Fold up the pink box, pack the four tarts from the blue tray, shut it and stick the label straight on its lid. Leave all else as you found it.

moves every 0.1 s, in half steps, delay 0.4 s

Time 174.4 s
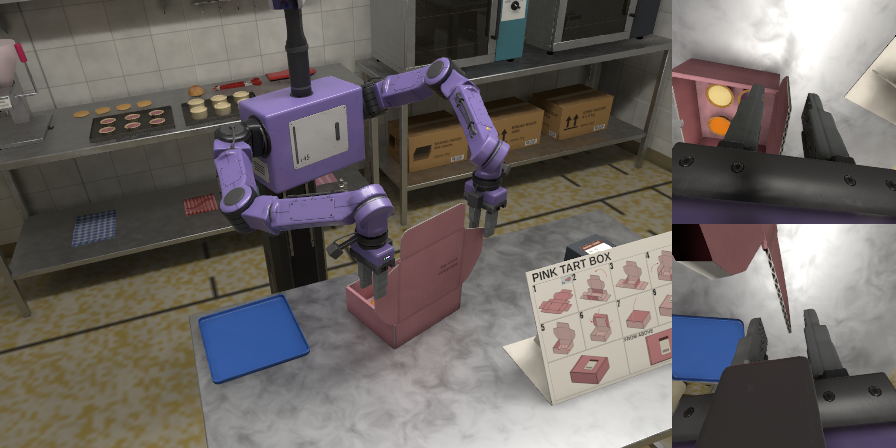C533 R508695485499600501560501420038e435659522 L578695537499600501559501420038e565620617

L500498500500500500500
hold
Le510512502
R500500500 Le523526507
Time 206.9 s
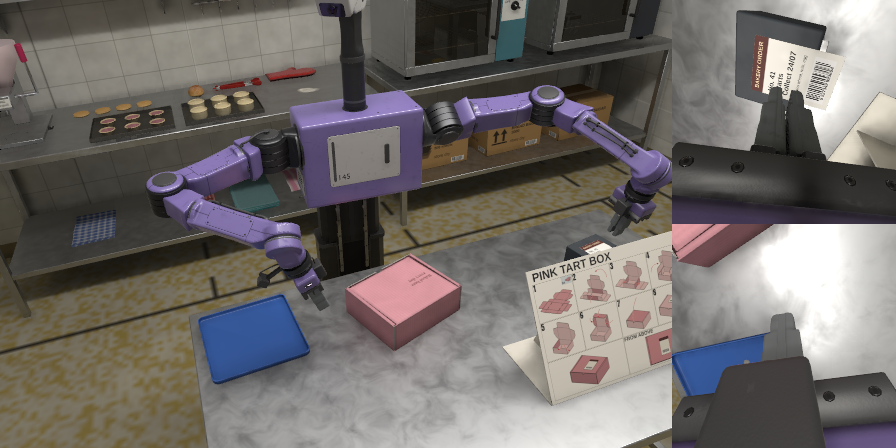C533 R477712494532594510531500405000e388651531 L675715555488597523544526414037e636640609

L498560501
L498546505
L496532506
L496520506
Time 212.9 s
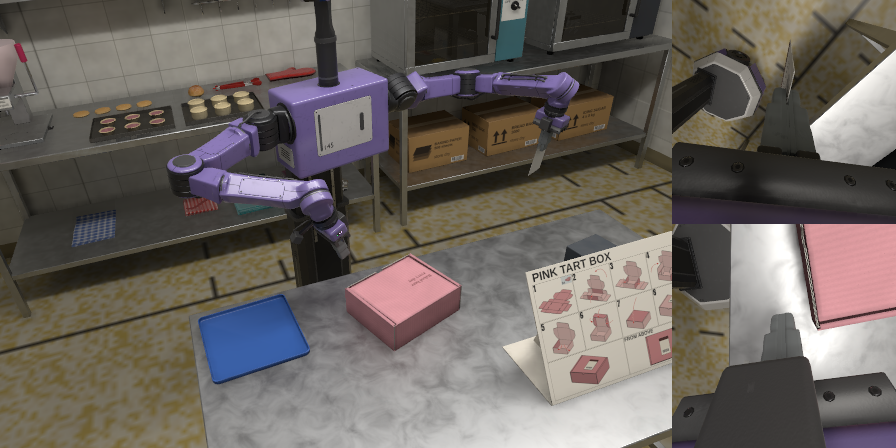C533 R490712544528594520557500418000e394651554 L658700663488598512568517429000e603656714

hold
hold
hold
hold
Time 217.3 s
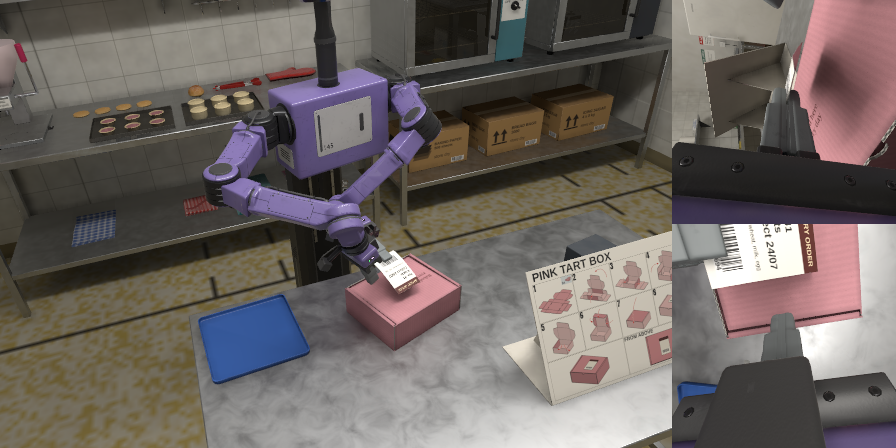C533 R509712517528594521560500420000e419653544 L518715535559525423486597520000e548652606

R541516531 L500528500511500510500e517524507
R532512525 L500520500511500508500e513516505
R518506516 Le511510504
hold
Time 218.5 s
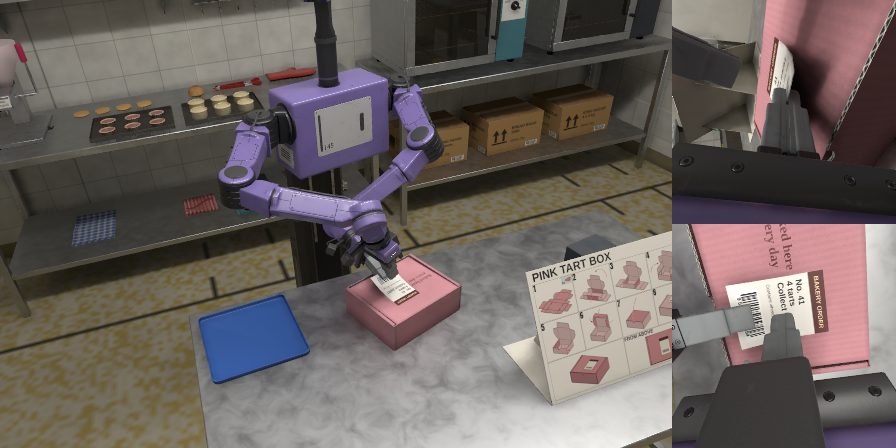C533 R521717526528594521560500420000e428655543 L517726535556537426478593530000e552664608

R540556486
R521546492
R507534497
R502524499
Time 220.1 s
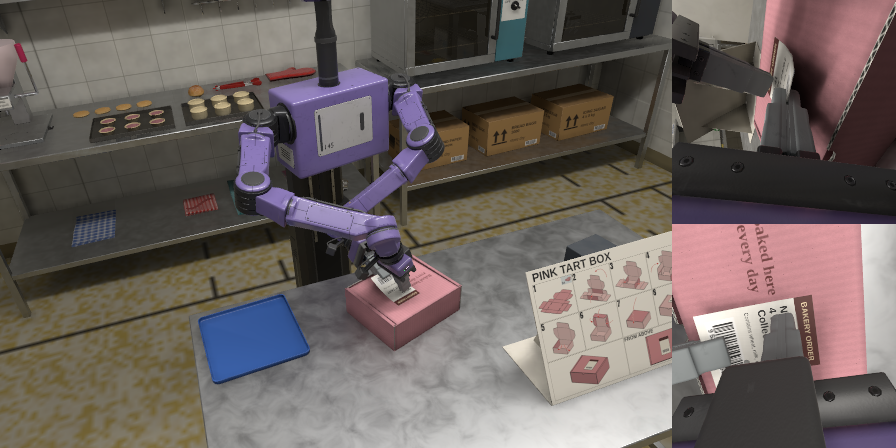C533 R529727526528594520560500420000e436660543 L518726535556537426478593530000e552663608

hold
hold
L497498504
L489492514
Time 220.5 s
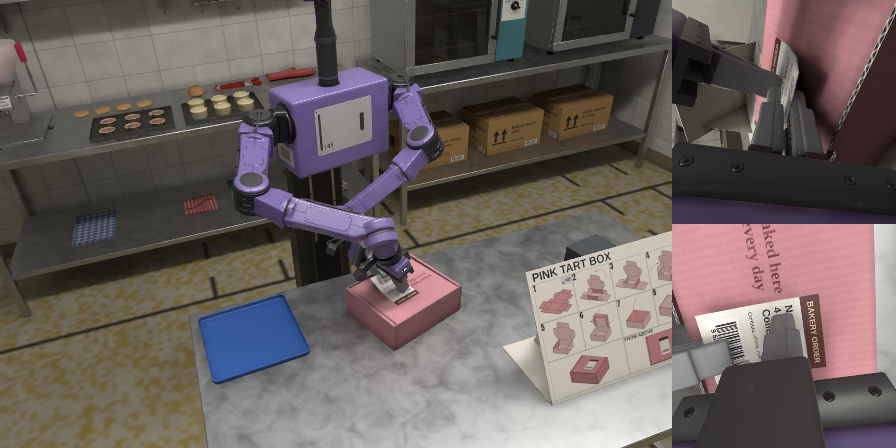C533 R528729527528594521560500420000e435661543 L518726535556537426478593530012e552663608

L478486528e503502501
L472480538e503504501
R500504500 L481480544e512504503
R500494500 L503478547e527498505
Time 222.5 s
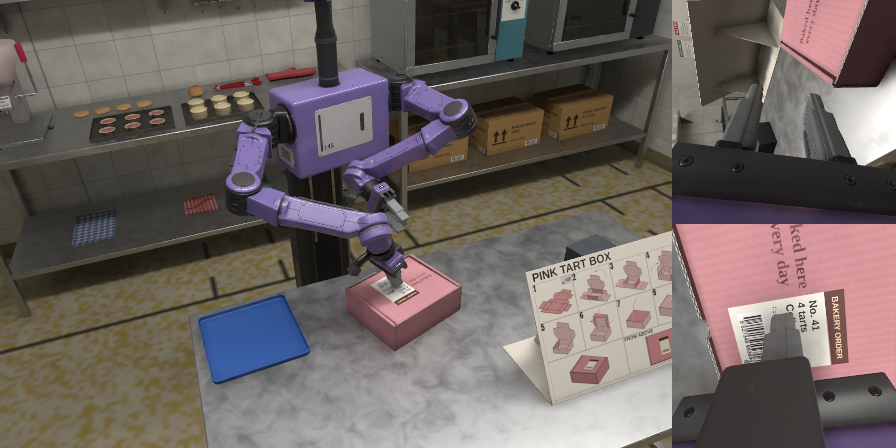C533 R524728532528594521560500420000e429659543 L533710573555538426477593530040e576649615

R502518499
hold
R500504500
R500494500
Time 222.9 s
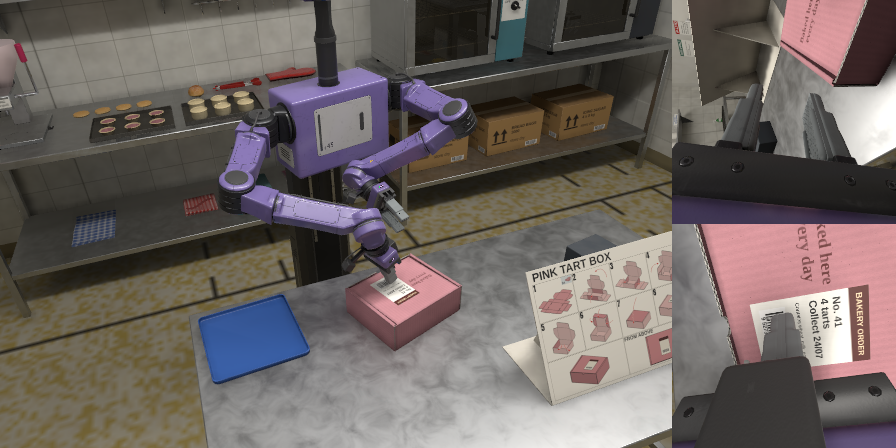C533 R521729536528594520560500420000e426659543 L533710573555538426477593530040e576649615

R494488510e489498501
R482484526e475498503
R476490534
R481502525
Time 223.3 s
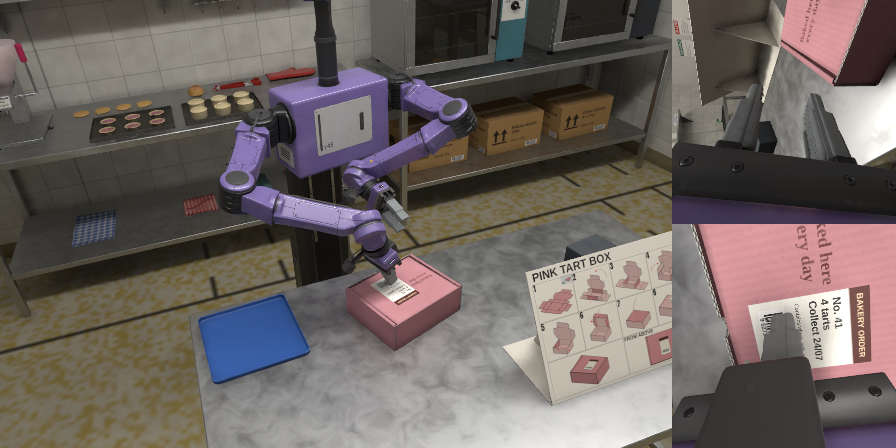C533 R521730536528594520560499420000e427659543 L533710573555538426477593530040e576649615

R492514511
R499522503
R502520499
hold
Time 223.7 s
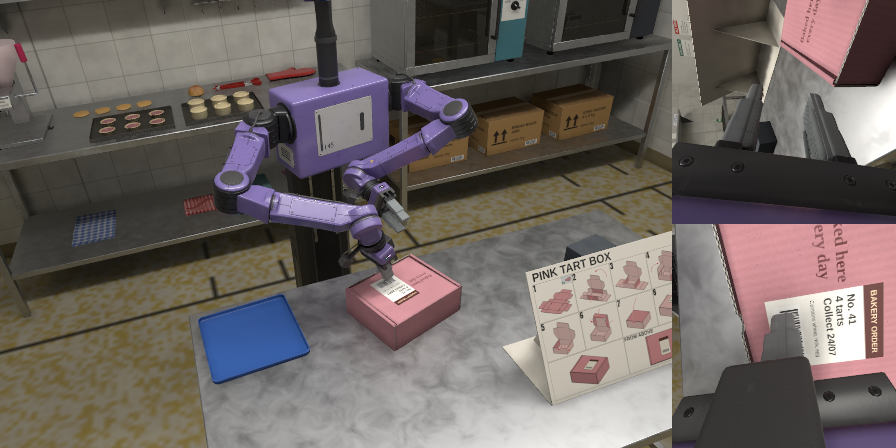C533 R519728539528594520560500420000e423659543 L533710573555538426477593530040e576649615

R500504500
R500494500
R496470497501500502540
R490436494500500500540
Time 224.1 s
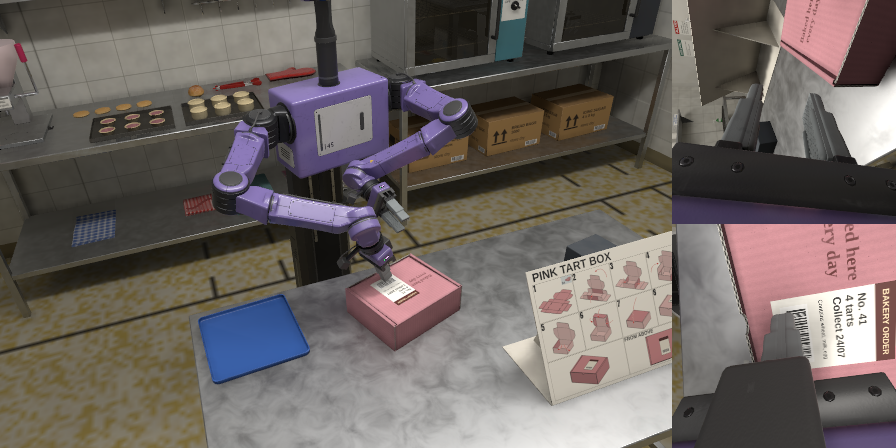C533 R518730540528594520560500420000e422659544 L533710573555538426477593530040e576649615

R467416482500502500540e464468504
R435418465500500500526e437472512
R406432447500500500500
R390444437
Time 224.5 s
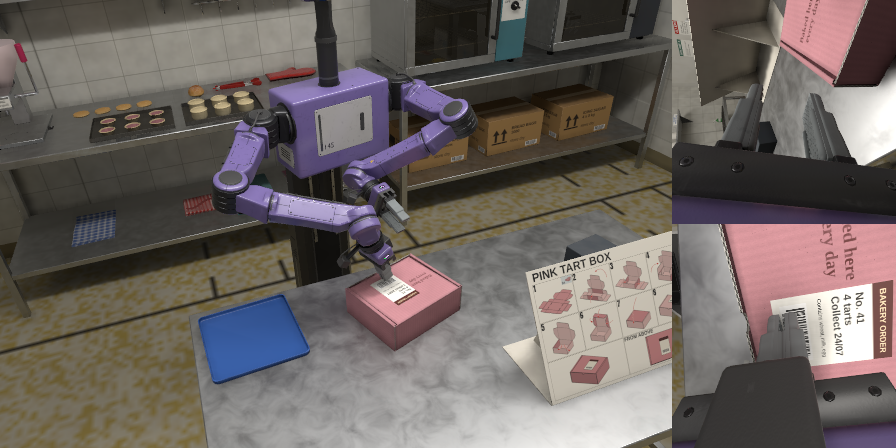C533 R518728540527594521560500420019e422659544 L533710573555538426477593530040e576649615

R384450433
R382454434
R383454436e430486535
R382454434e439494535
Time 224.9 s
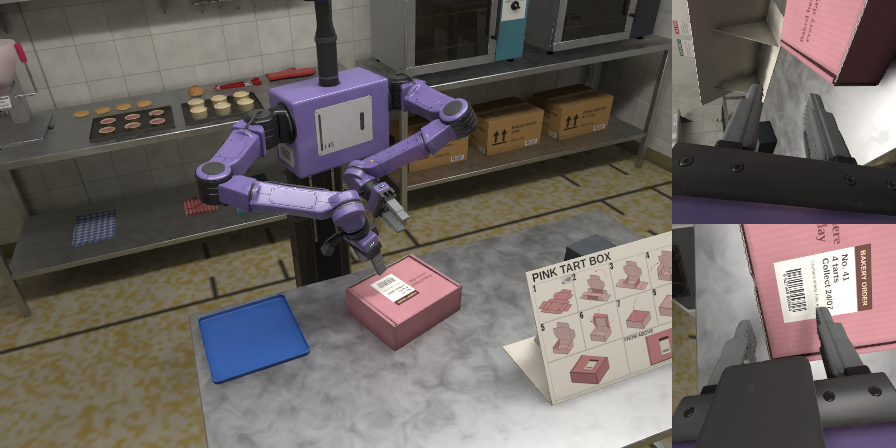C533 R504713532528594520559499420060e409652546 L533710573555538426477593530040e576649615

R392458441
R410466450
R437478466
R466488481
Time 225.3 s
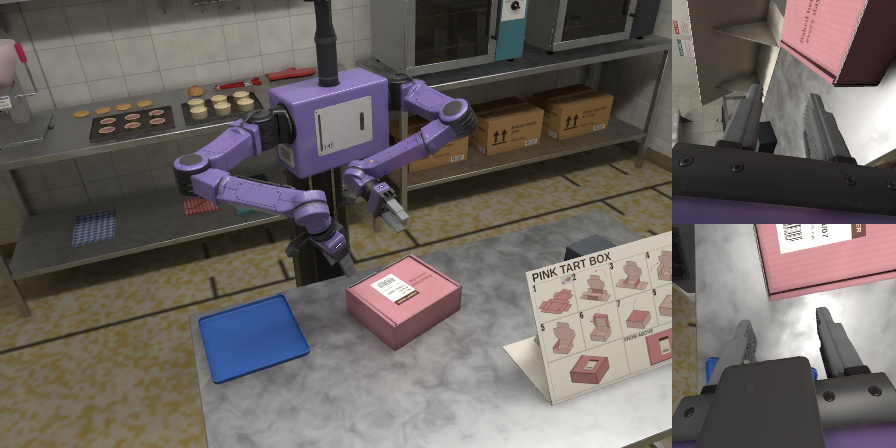C533 R487706522528594520559499420060e399649551 L533710573555538426477593530040e576649615

hold
hold
hold
hold
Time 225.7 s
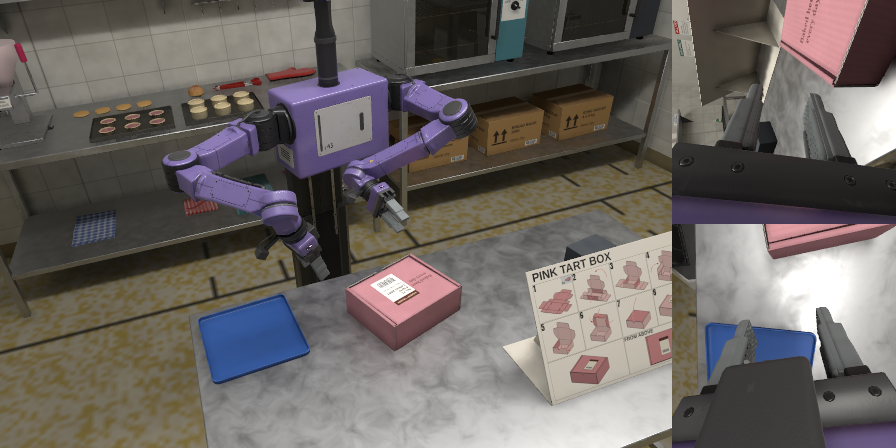C533 R472700514528594520560500420060e392648556 L533710573555538426478593530040e576649615

hold
hold
hold
hold
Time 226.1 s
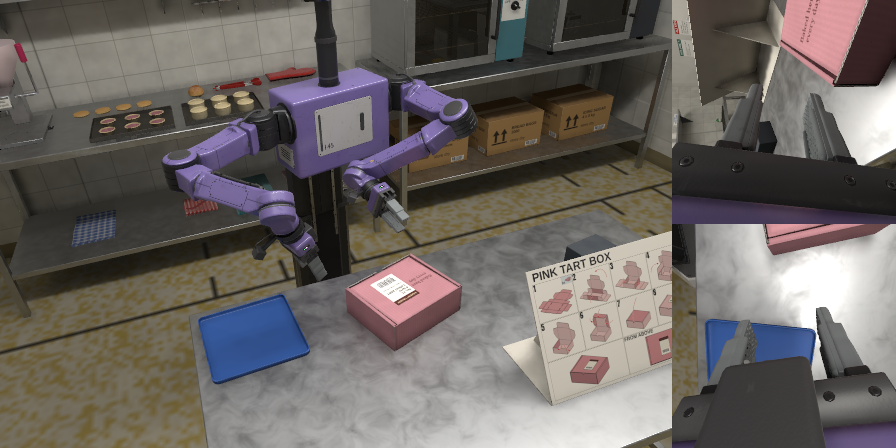C533 R472700513528594520560500420060e392648556 L533710573555538426477593530040e576649615

hold
hold
hold
hold
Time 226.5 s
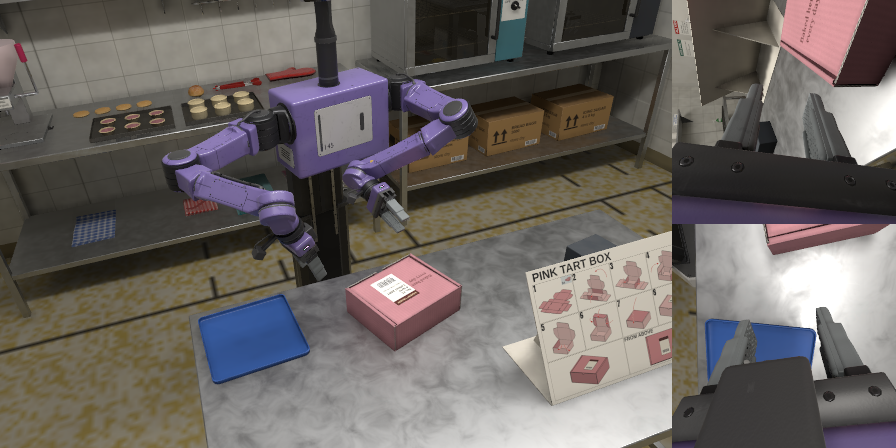C533 R472700514528594520560500420060e392648556 L533710573555538426477593530040e576649615

hold
hold
hold
hold
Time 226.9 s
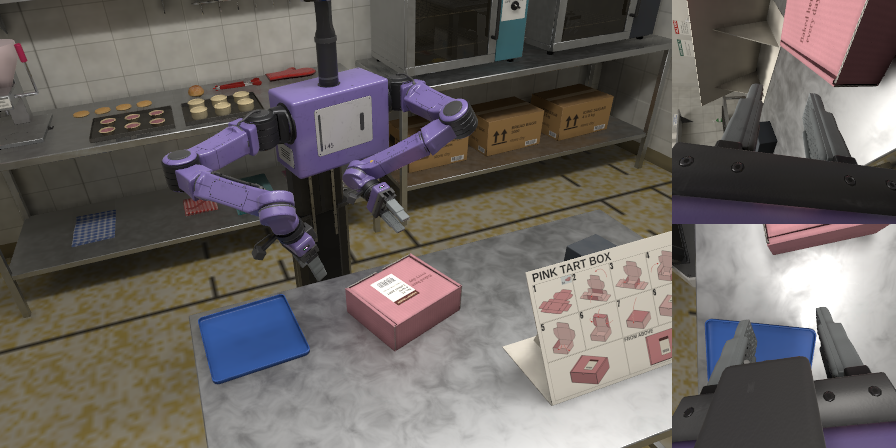C533 R472700514528594520560500420060e392648556 L533710573555538426477593530040e576649615

done
